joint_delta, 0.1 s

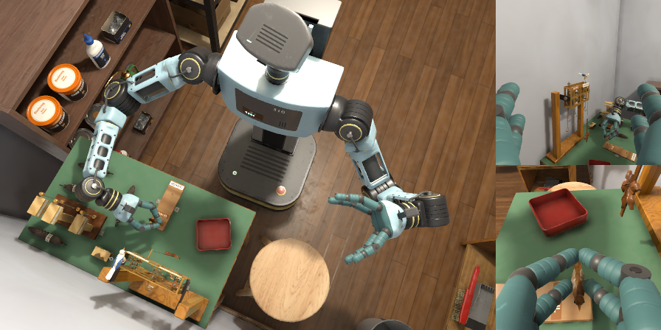R joints 44 54 -40 83 -65 79 -162, 518 -212 79, 5 81 -59, 100 -6 -1, 0, tips 19 -6 130, 19 7 131, -19 12 131, -19 -13 131. L joints 24 35 40 127 -68 76 -105, 389 276 437, 55 -82 18, -83 -55 0, 112, tips 19 66 131, 19 -66 131, -19 -66 131, -19 66 131. Torso joints 568. Base. Camera 555 115 1237, -26 -11 -96, -37 93 0

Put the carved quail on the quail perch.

R573515489596446474711500t500502499i500497499m500494498r500506498 B500500500
